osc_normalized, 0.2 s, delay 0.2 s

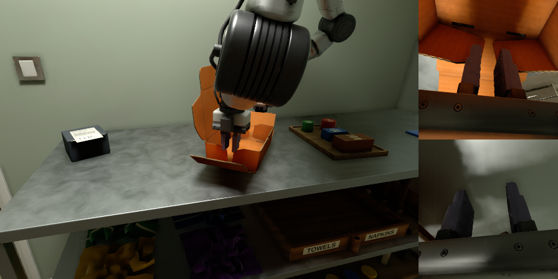R 110 -365 42, 0 0 -100, -17 -99 0, 42. L 181 43 75, 1 0 -100, -98 17 -1, 19. Base. Camera 91 676 347, 22 -90 -37, -97 -24 0

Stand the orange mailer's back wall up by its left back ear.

[0.004, 0.026, 0.061, 0.000, 0.000, 0.000, -0.22, 0.000, 0.000, 0.000, 0.000, 0.000, 0.000, 0.53, 0.000, 0.000, 0.000]
